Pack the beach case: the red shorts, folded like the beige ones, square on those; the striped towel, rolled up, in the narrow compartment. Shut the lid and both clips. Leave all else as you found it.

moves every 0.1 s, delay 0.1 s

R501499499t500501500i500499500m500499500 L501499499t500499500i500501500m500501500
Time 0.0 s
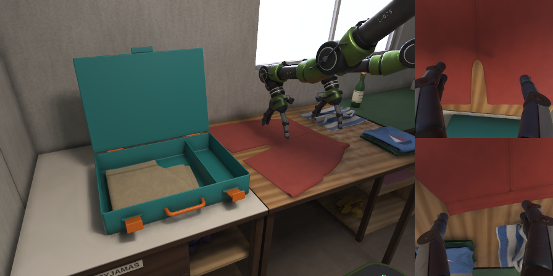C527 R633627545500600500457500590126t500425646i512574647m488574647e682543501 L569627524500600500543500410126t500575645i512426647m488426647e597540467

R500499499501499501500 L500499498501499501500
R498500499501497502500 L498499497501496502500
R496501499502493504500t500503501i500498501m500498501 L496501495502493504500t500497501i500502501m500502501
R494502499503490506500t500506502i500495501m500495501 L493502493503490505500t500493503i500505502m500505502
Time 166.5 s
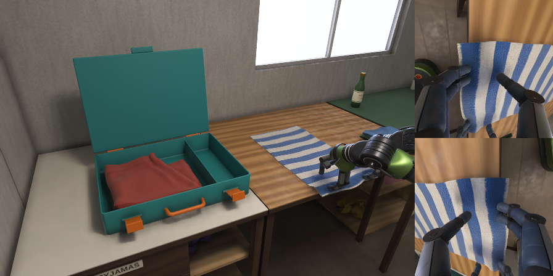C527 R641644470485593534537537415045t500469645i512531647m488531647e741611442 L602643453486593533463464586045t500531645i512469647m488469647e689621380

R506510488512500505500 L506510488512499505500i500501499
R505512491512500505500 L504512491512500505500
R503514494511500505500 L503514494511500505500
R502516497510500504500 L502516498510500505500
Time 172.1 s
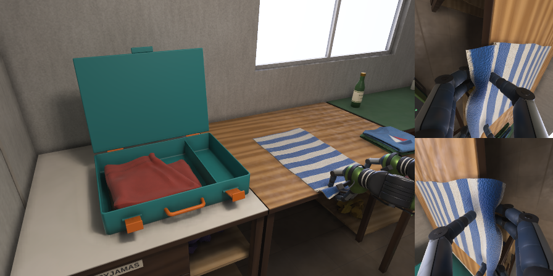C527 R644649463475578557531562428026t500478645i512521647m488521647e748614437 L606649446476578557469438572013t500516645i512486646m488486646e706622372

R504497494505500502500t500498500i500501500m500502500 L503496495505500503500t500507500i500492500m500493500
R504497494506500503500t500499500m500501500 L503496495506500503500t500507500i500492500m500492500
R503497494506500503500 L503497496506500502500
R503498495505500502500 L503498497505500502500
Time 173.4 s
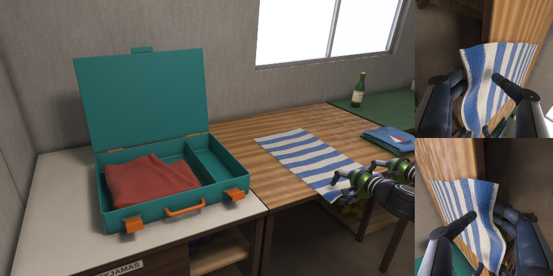C527 R646648460472570565528571435023t500479645i512519646m488519646e750614435 L607648444472570565472429565026t500522645i512480646m488479646e710622371

R502500498502500501500t500509497i500492498m500492498 L502501498502500501500t500497501i500503501m500504501
R502500498502500501500t500503501i500497500m500497500 L503501498503500501500t500499502
R502501498502500501500t500501502i500497501m500497501 Lt500500502i500502501m500502501
R502501498t500501502 L502500498t500499500i500501500m500502500
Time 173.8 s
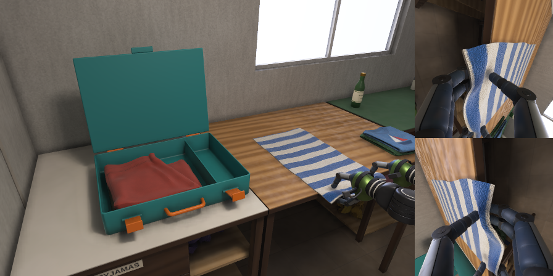C527 R646648459471568567527573437013t500484644i512514646m488514646e750614435 L607649443472568567473427563017t500518645i512483647m488483647e711622371

Rt500508497i500494498m500494498 L501500498t500492497i500506498m500507498
R502500498t500518492i500486495m500486495 L502500498t500497500i500503500m500503500
R502500498499500500500t500522488i500482492m500481492 L502500498499500500500t500498499i500502499m500502499
Rt500516492 L502500498t500492497i500507498m500507498
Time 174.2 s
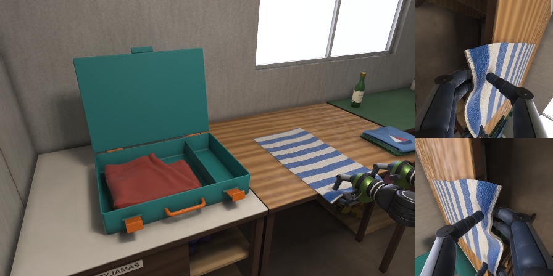C527 R646649458471568567527574438000t500493642i512507644m488507644e750614435 L607649442472568568473427562008t500513644i512487646m488488646e711622370

R502500499499500499500i500487494 L501500498499500499500t500482491i500514494m500514494
R501500499 L501500499499500499500t500481490i500516493m500516493
R501500499499500500500 Lt500485492
R501500499t500515492 Li500512495
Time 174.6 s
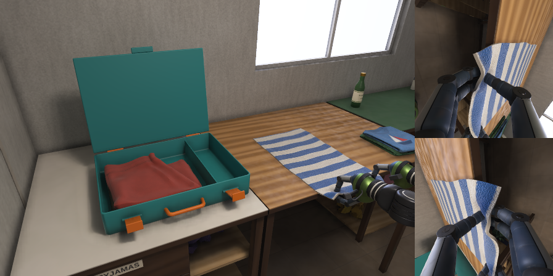C527 R646649458471569567528573437000t500494642i512507644m488507644e750614434 L607649442472569567472428563000t500506641i512493644m488493644e711622370

hold
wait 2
R501499500498500499500 L502498499497500500500
R501498500495500498500 L502498500495500499500
R501496500492500497500 L501496500492500497500
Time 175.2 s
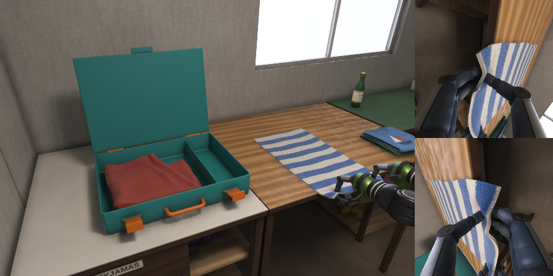C527 R646649458471569566527572436000t500494642i512507644m488507644e750615435 L607649442472570566472428564000t500506641i512493644m488493644e711622370

R501495501489500495500 L501495500490500495500
R501494502486500494500 L501494501486500494500
R500493502484500493500 L501494501483500493500
R500493502482500493500 L500493501482500493500
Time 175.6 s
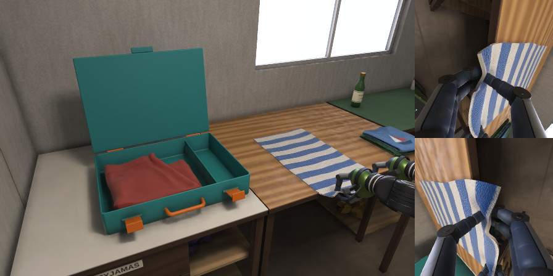C527 R647648458475578557531562428000t500494642i512507644m488507644e749614436 L608648441476578557469438572000t500506641i512493644m488493644e709622371

R500493502482500492500 L500493501481500492500
R501494502481500492500 L501494501481500492500
R500494502481500492500 L500494501481500492500
R500494503481500492500 L500494502481500492500
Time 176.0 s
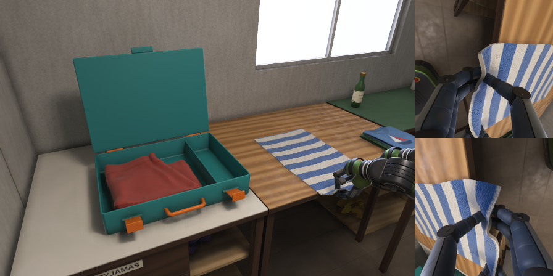C527 R646646458485592536536539415000t500494641i512507644m488507644e745613439 L608647442485592536464462585000t500506641i512493644m488493644e698622375

R499494503482500492500 L499494504481500492500
R499495505482500492500 L499495505481500492500m500513494
R499495506481500492500 L499495506482500493500
R499496507481500492500 L498495507482500492500t500486493i500513494
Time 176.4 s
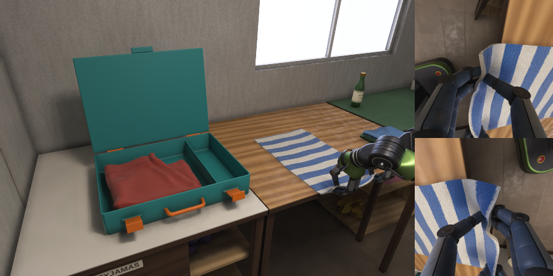C527 R646645459493598517539518410000t500494641i512507644m488507644e741611441 L607645442494598516461483590000t500505641i512493644m488493644e690621379

R499496507481500492500 L498495507481500492500
R498496507482500493500m500486494 L498496507481500492500
R498497507482500493500 L498497507481500493500
R498497507482500493500i500487494 L498497508482500493500
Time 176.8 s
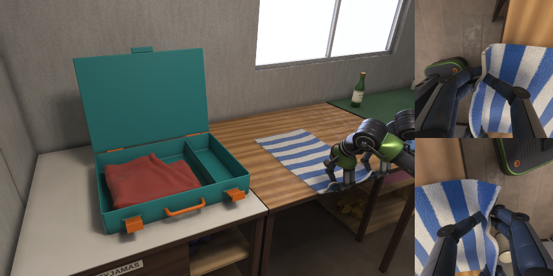C527 R645644461504600491540491409000t500494641i512507644m488507645e733606448 L606644444505599491461510591000t500505641i512493644m488493644e677617390

R498498508481500492500 L498498508481500492500
R498499509481500492500 L498499509481500492500
R497500510481500492500i500486494 L498500509481501492500
R497501509481500492500 L497501509482501492500
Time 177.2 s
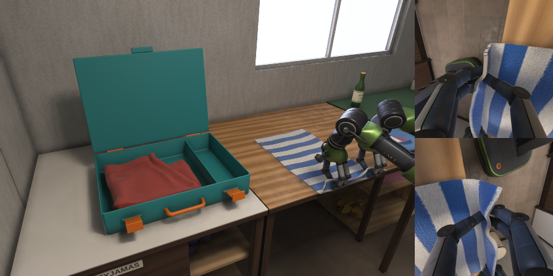C527 R644644463512595472538469413000t500494641i512507644m488506645e728602452 L605644446513595471462532587000t500505641i512493644m488493644e670613397

R497501509481500493500 L497501509482500492500
R498502508482500493500m500486493 L497501508482500493500m500514494
R498502508482500493500 L498501508482500493500
R499502507484500493500 L499502507484500494500
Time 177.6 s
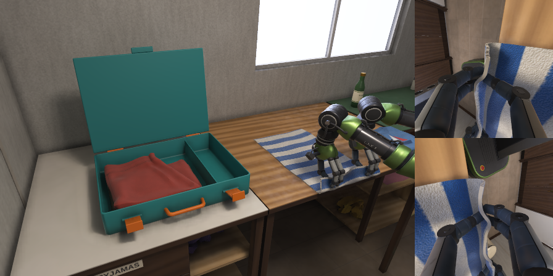C527 R643644466521585451534447423000t500494641i512506644m488506645e721595460 L604645449522584451467554578000t500505641i512493644m488493645e662606407

R499502506486500494500 L499502506486500495500t500486493
R500502504489500496500 L500502504489500496500
R501502503492500497500 L500501502492500497500
Li500514494
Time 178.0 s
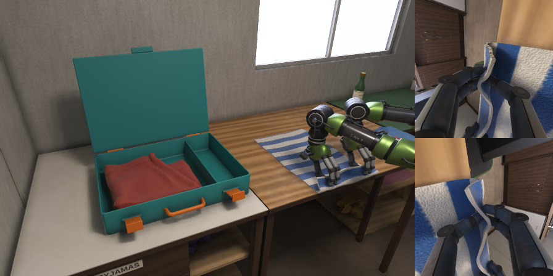C527 R642645467528572437529431434000t500494641i512506644m488506645e715587466 L603645451528572436472570566000t500504641i512493645m488493645e657599415

hold
Lm500515493
hold
Lt500485492
R501499500
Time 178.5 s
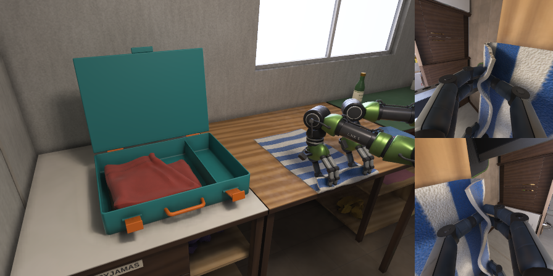C527 R642646468529569434528428436000t500494641i512506644m488506645e714585468 L603646451529569434473572564000t500505641i512493645m488493645e655597417

R501499500501500501500 L501499500501500500500
R501498500504500502500 L501498501504500501500
R501498501507500503500t500513493i500488494m500487494 L501498501507500503500t500487493i500513494m500514493
R501497502511500505500t500506498i500494498m500494497 L501497502511500505500t500494498i500507497m500507497
R501496503513500506500t500495503i500503501m500503501 L501497502513500506500t500505503i500497501m500497501
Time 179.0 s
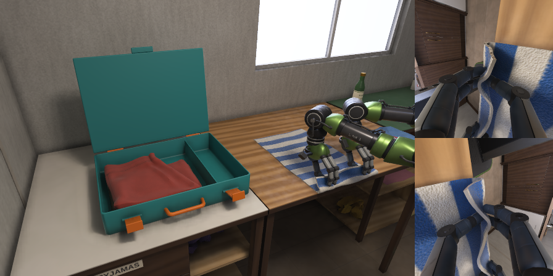C527 R642645468527574438530432433000t500494641i512507644m488506645e715587466 L603646452527573438471568567000t500505641i512493645m488493645e656598416

R501497503514500506500t500491504i500507502m500507502 L500497503514500506500t500510504i500494502m500494502
R500497503515500506500t500488504i500510502m500510502 L500498503515500506500t500514504i500491501m500491501
R500498503515500506500m500508501 L500498503515500506500i500493501
R500498503515500506500t500494500i500506500m500506500 L499498503515500507500t500506501i500494500m500494500
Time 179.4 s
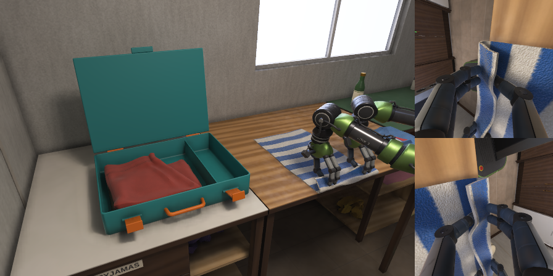C527 R641645470521585452534448422012t500484646i512514647m488514647e719593462 L603645453521585452467553578012t500516645i512486646m488486647e660604411

R500498502514500506500i500503500 L500497503514500506500
R500498502514500506500t500497500i500504500m500504500 L500498503514500506500t500503500i500496500m500496500
R500498503513500506500 L500498502513500506500
R500498503513500506500t500496500i500504500m500504500 L500498502513500506500t500504500i500496500m500496500
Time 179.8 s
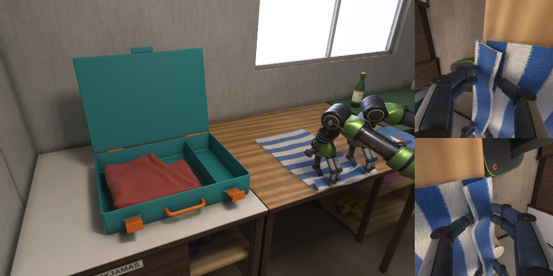C527 R641645471514593467537464414022t500480645i512519647m488519647e723598458 L602645454515593467463536586022t500520646i512481647m488481647e664608405

R500498502513500506500 L500497502513500505500
R500498502512500505500t500497500i500503500m500503500 L500497502512500505500t500504500i500497500m500497500
R501498501510500504500t500498500 L500497502510500504500
R501498501507500503500 L501499501507500503500
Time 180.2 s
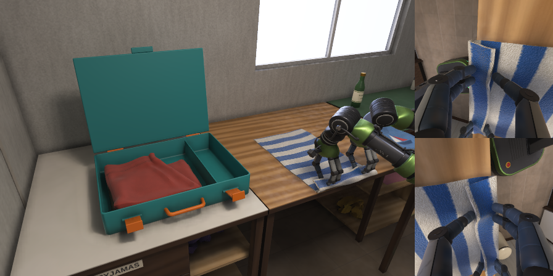C527 R640644472508598482539480410029t500476645i512523647m488523647e727601454 L601644456508598482462520590030t500524646i512477647m488477647e668612400

Rm500501500 L501499501i500499500m500499500
hold
hold
hold
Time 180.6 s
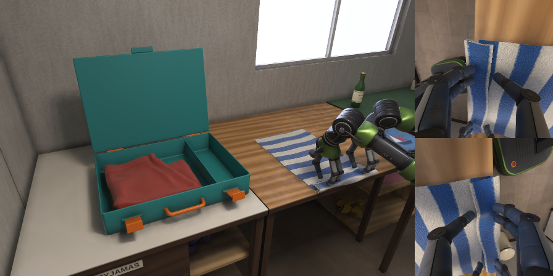C527 R640644473506599487539485409031t500475646i512523647m488524647e728602453 L601644456507599486461515591032t500525646i512476647m488476647e670613398

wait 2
R501499500499500500500t500499500i500501500m500501500 L501498500499500500500i500499500m500499500
R501499501498500499500t500496500i500504500m500503500 L501498499498500499500t500502500i500497500m500497500
R501498501497500499500m500503500 L502498499496500499500
R501498501496500499500t500497500i500503500m500503500 L502498499495500498500t500503500i500497500m500497500
R502498500496500498500t500497500i500503500m500503500 L502498499495500498500
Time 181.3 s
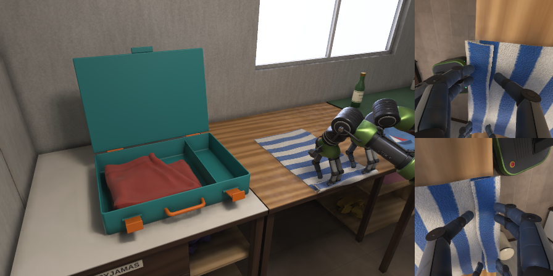C527 R640644473507599485539483410037t500472646i512526647m488526647e728602453 L601644456507598484461518591035t500527646i512474647m488474647e669613398

R502498500495500498500t500497500i500504500m500504500 L502498499495500498500t500503500i500497500m500497500
R501498500495500498500t500496500i500504500m500504500 L502498499495500498500t500503500i500497500m500497500
R501499500496500499500i500503500m500504500 L502499498496500498500t500503500i500497500m500497500
R502500499t500497500i500503500m500504500 L502499497498500500500t500504500i500497500m500496500
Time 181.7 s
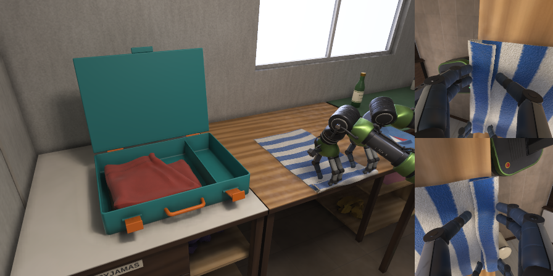C527 R640643473509597479539477411044t500469646i512530647m488530647e726601455 L602644455510597478462524589042t500530646i512471647m488471647e668611400

R502500498501500501500t500497500i500504500m500504500 L502500496501500501500i500497500
R503500496504500502500t500496500i500504500m500504500 L503500496504500502500t500504500i500496500m500496500
R503501495505500502500i500504500 L503501496505500502500
R503502495505500502500t500496500i500504500m500504500 L503502496505500502500t500504500i500496500m500496500
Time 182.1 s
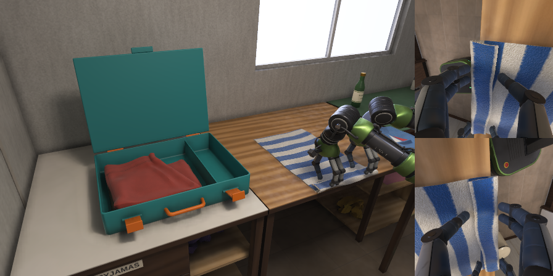C527 R640644472508598480539478411053t500464646i512534647m488535647e727602454 L602644454509597479462523590050t500534646i512467647m488467647e669612399

R503503496505500502500t500496500i500504500 L503502497505500502500i500496500
R503504496508500503500 L503504496508500504500i500497500
R503505496511500505500 L503505495512500505500
R503505496513500506500 L503505495514500506500m500499500
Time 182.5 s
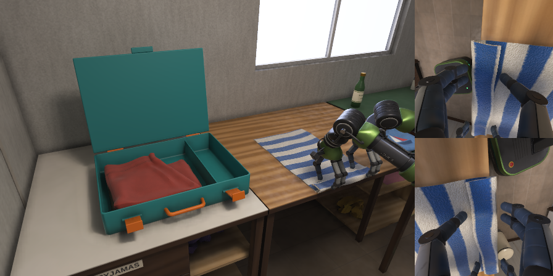C527 R641645471506599486539484409060t500461646i512538647m488538647e729603452 L603645453507599485462517591056t500537646i512464647m488464647e671614396

R503506496514500506500t500501500i500499500m500499500 L503505496515499506500t500499500i500501500m500501500
R502506498514500506500t500505499i500496499m500496499 L502505498514500506500t500495499i500503499m500504499
R502506499513500505500t500503500i500497500m500498500 L501506499513500506500t500497500i500503500m500502500
R501504501510500505500t500506499i500495499m500495499 L501505501510500505500t500495499i500504500m500504500
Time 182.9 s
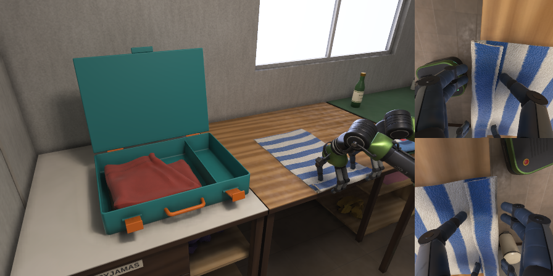C527 R641647470499600502540502408058t500462645i512537647m488537647e734607448 L603647452500600502461498592055t500536646i512464647m488465647e679618389

R501503501507500504500t500500501i500499500m500500501 L501503501508499504500t500501500i500501500m500500501
R501501501504500502500m500501500 Lm500499500
Lm500499500
Rt500499500 L501500500
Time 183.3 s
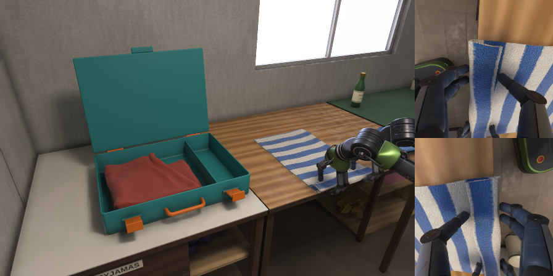C527 R641648470494599512539513409053t500464646i512534646m488535647e737609446 L603649453495599513461486591050t500534645i512467646m488467647e683619385

hold
Ri500501500
Rt500499500
hold
R501500500
R501501500
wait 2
R501500500
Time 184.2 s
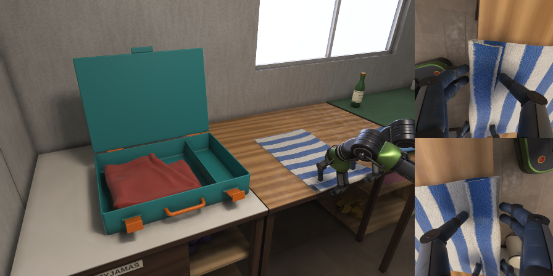C527 R641649470494599513539514409055t500463646i512535646m488536647e737609446 L603649453494599513460486591052t500535645i512466646m488466647e683619385

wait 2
Rt500503499i500498500m500498500 Lt500499500i500501500m500501500
R500500501499500500500t500508499i500495500m500494500 L501500501499501499500t500497500i500502500m500503500
R500500501498500499500t500516496i500488498m500488498 L501499501498501499500t500495499i500504499m500505499
R500499501497500499500t500524493i500481496m500481496 L500499501497500499500t500497500i500503500m500503500
R501499501495500498500t500521494i500483496m500483496 L500499501495500498500t500496500i500503500m500503500
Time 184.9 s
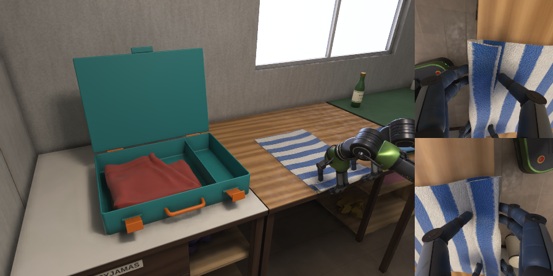C527 R641649471495599512540513409037t500473643i512528645m488528646e736608446 L603649453495599512461487591046t500533645i512469646m488469646e683619385

R501498503493500497500t500512497i500489498m500489498 L500499502493500497500t500487497i500509498m500510498
R500498505491500496500t500500502i500496500m500496500 L500498503490500496500t500478493i500516496m500517495
R499496506490500496500t500489505i500502501m500502501 L500497503488500495500t500476492i500518496m500519495
R499495505489500496500t500484506i500505502m500506502 L500496504488500495500t500485495
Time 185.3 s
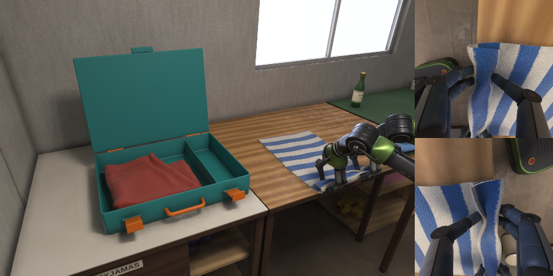C527 R641649471499600503540503408017t500487640i512522645m488521645e734607448 L602648453499600503461497592019t500517641i512480644m488482644e679618388

R499495505489500495500m500504501 L499495504488500495500t500495500m500506500
R500496504488500495500t500489503m500503501 L499495503488500495500t500503503i500500501m500499501
R500497504488500495500t500494502i500499500m500499500 L500496503488500495500t500510505i500493503m500493503
R500498504488500495500t500497501i500499500m500499500 L500496503488500495500t500514506i500490504m500489504
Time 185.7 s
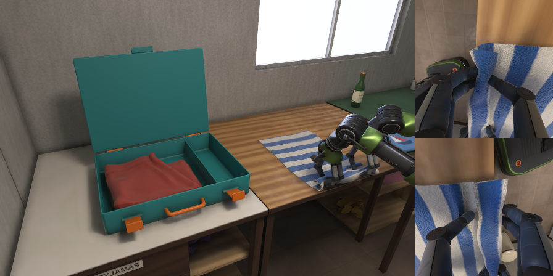C527 R640647472504599489540488409034t500474645i512526647m488526647e730604451 L602647454506599488461513591006t500511640i512487643m488487643e673615394

R500499504488500495500t500505499i500496499m500496499 L499497504488500495500t500511504m500491503
R500499504488500495500t500512497i500491498m500491498 L499497504488500495500
R500499503488500495500t500518494i500486496m500486496 L500498504488500495500i500500501m500500501
R500498503488500495500t500518494i500486496m500486496 L500498503488500495500t500503501i500501500m500501500
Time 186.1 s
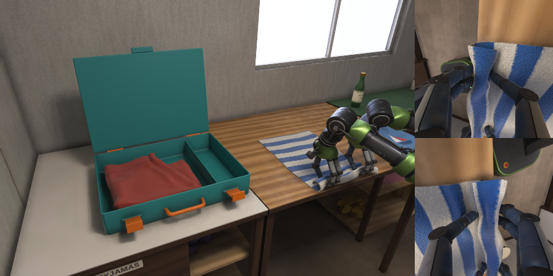C527 R640646473511596475538473412021t500482643i512520645m488520645e726600455 L602646455512596474462529588025t500520645i512478647m488478647e667611401

R500497503489500496500t500510496m500491497 L500498503488500495500
R500498503491500496500t500501500i500498500m500498500 L500499503490500496500t500498500i500504499m500504499
R500498502493500497500t500492504i500505502m500505502 L500499502492500497500t500494498i500506498m500506498
Rt500487505i500509503m500508503 Lt500494498m500506498
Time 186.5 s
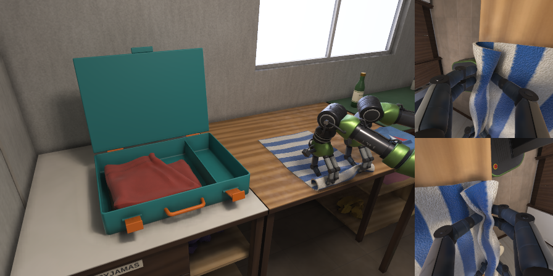C527 R640646474516592463537460416005t500491640i512513644m488513644e722596460 L601646456517591461464542583021t500519644i512481646m488480646e662606407

Rt500487505m500509503 Lt500497499i500503499m500503499
R502499500499500500500t500492502m500505501 Lt500500501i500500501
Rm500502501 Lt500502502i500499501m500499501
Rt500496501
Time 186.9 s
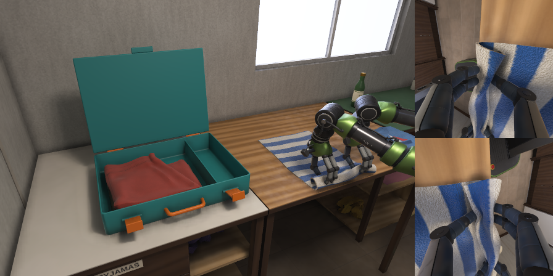C527 R640645474517590461536457417024t500479645i512521646m488521646e721595461 L601646456518589459465545582014t500516644i512484646m488484645e661605409

hold
Rt500496501
R501500500501500501500t500495501i500501500m500501500
R501500500503500501500 Lt500501500
R501499500505500502500t500492501i500503500m500503500
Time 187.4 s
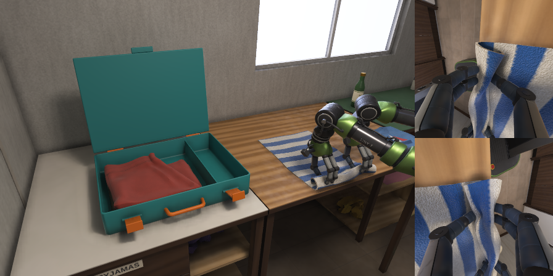C527 R639645474517591461536458417026t500478645i512521647m488522647e721594461 L601646456518589459465545582016t500517645i512484646m488483646e661605409

R501499501508500503500t500492501
R501498501510500504500t500490501i500504500m500504500 Lt500501501
R501498501511500505500
R501497501511500505500t500493500i500503500
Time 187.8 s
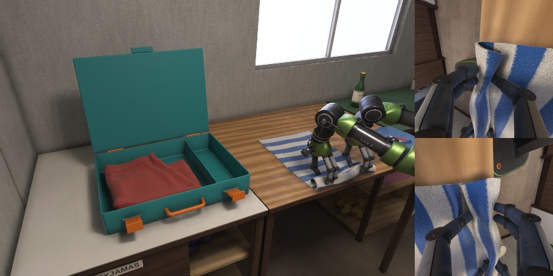C527 R639645475513594470538467413036t500472646i512525647m488525647e722597459 L601646456518589459465545582016t500517645i512484646m488483646e661605409

R501497500511500505500
R501497500511500505500t500497500m500501500
R501496500511500505500t500503500i500501500
R502497500511500504500i500501500m500502500
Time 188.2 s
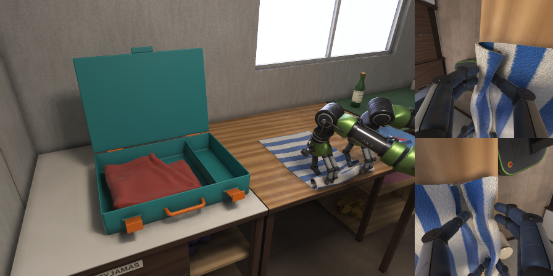C527 R639644475507598483539481410044t500466646i512527647m488527647e726600455 L601646456518589459465545582016t500517645i512484646m488483646e661605409

R501497500509500504500t500502499i500498499m500496499
R501498499506500503500t500505499i500494499m500493499
hold
Rt500502500i500497500
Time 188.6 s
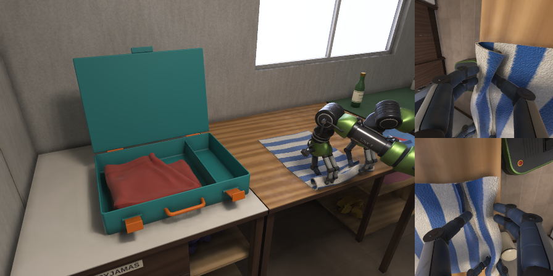C527 R639644475503600493540492409035t500471645i512524646m488523646e729603452 L601646456518589459465545582016t500517645i512484646m488483646e661605409

Rt500499501i500505501m500506501
hold
Rm500506500
hold
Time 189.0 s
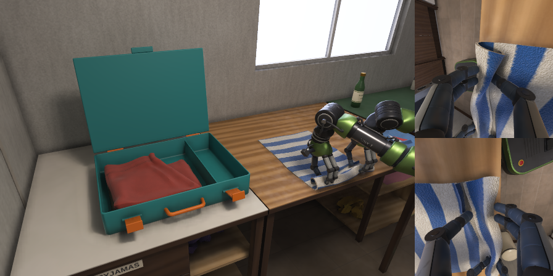C527 R639644475503600493540493409038t500471646i512527647m488526647e729603452 L601646456518589459465545582016t500517645i512484646m488483646e661605409

hold
R501500501498500499500
R501501502496500498500
R501503502494500497500
R501504501492500497500t500502500i500499500
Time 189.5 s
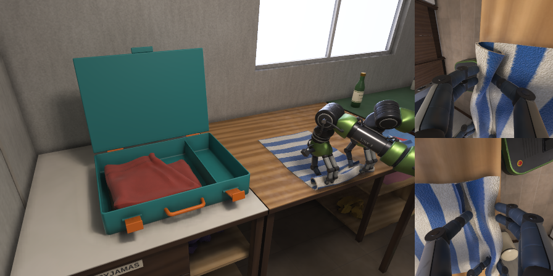C527 R639644475504600491540490409040t500471646i512528647m488528647e728602453 L601646456518589459465545582016t500517645i512484646m488483646e661605409

R502503499493500497500t500501500m500499500
R502502497494500498500t500502500i500498500m500497500
R502500496496500499500t500506498i500495499m500495499
R503500496497500499500t500513496i500490498m500491498
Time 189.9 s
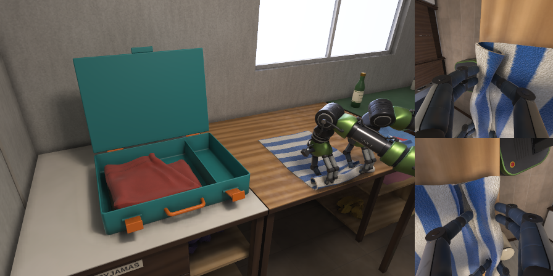C527 R639645475508598483539481410038t500472646i512527647m488527647e726601455 L601646456518589459465545582016t500517645i512484646m488483646e661605409

R503500497497500499500t500519493i500485496m500486496
R503500497497500499500t500518493i500485495m500486496
R502499497497500499500t500510497i500490498m500490498
R502499497496500498500t500502501i500497500m500497500
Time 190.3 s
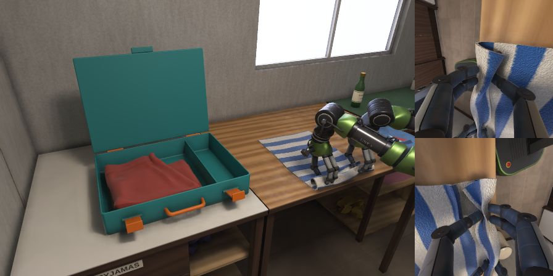C527 R640646474509597479539477411006t500490640i512513643m488514643e726600455 L601646456518589459465545582016t500517645i512484646m488483646e661605409

R502499498494500497500t500498503i500500501m500500501
R502499498493500497500t500498503i500500501m500501502
R502499499493500497500t500496502i500501501m500502501
R502499499493500497500t500494503i500503502m500503502
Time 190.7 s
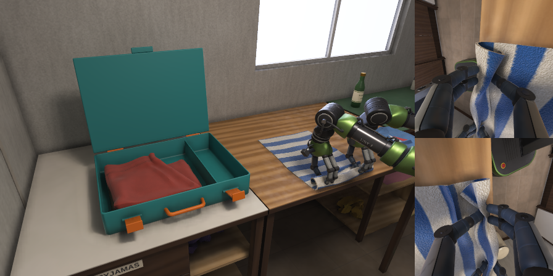C527 R640645473512596473538471412006t500490642i512513644m488513644e725599457 L601646456518589459465545582016t500517645i512484646m488483646e661605409

R502499499494500498500t500493503i500504502m500504502
R502499499495500498500i500504501
hold
Rm500501500
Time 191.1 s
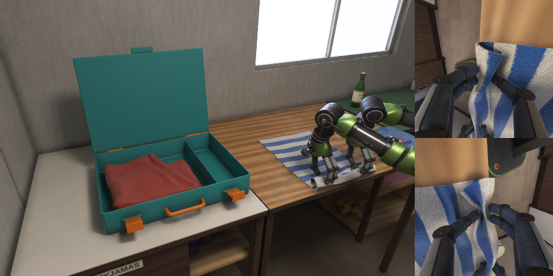C527 R640645472515593466537463415017t500483645i512516646m488517647e723597458 L601646456518589459465545582016t500517645i512484646m488483646e661605409

Rt500499500
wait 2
R501500500498500500500 L502500500499500500500
R501501500495500499500 L502500499497500499500
R501501500492500497500 L502500499495500498500t500502500i500499500m500499500
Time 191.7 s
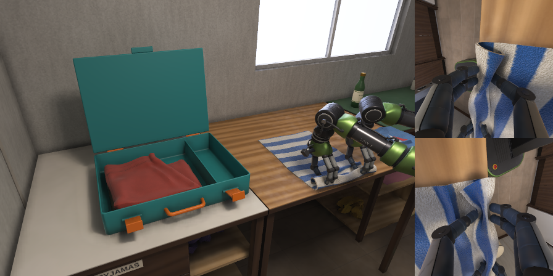C527 R640645472516592464537461416019t500481646i512518646m488518647e722596459 L601646456518589459465545582016t500517645i512484646m488483646e661605409

R501501500490500496500i500499500m500499500 L502499498494500497500i500499501m500500501
R502500499488500495500 L502499497492500497500
R503500497488500495500 L503500495491500496500
R504500496488500495500 L504500494490500496500t500501501
